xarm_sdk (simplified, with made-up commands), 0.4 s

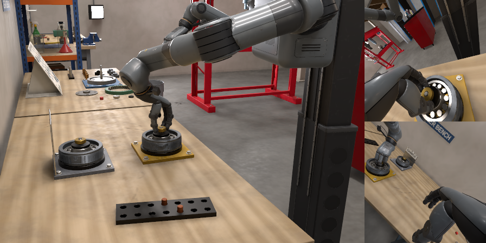R 357 -467 267, 0 0 -100, 94 33 0, 71, tips 17 3 124, 28 90 125, 6 90 125, -13 40 67. L 463 -46 91, 0 1 -100, 71 70 1, 32, tips 17 -22 124, 26 -71 124, 6 -71 124, -13 -40 67. Camera 574 1158 492, -15 -94 -30, -99 15 0
right.set_servo_cartesian([356.6, -467.4, 266.8, -180.0, 0.3, 109.1])
right.set_gripper_position(626)
right.move_thumb(17.2, 2.9, 123.7)
right.move_index(27.5, 90.2, 125.2)
right.move_middle(5.6, 90.0, 124.8)
right.move_ring(-13.1, 40.4, 66.9)
left.set_servo_cartesian([462.7, -45.8, 91.1, 179.7, -0.2, 134.5])
left.set_gripper_position(285)
left.move_thumb(16.8, -22.4, 123.6)
left.move_index(25.7, -71.2, 124.3)
left.move_middle(5.6, -70.9, 124.4)
left.move_ring(-13.1, -40.1, 66.6)

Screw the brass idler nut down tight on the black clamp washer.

right.set_servo_cartesian([356.2, -467.5, 266.9, -179.9, 0.3, 109.1])
right.set_gripper_position(625)
right.move_thumb(17.3, 2.6, 123.6)
right.move_index(27.5, 90.5, 124.4)
right.move_middle(5.6, 89.9, 124.8)
right.move_ring(-13.3, 40.4, 66.5)
left.set_servo_cartesian([462.0, -45.4, 92.1, 180.0, -0.1, 162.2])
left.set_gripper_position(124)
left.move_thumb(17.2, -28.3, 123.2)
left.move_index(25.7, -70.3, 124.5)
left.move_middle(5.6, -64.8, 124.4)
left.move_ring(-13.2, -40.3, 66.1)
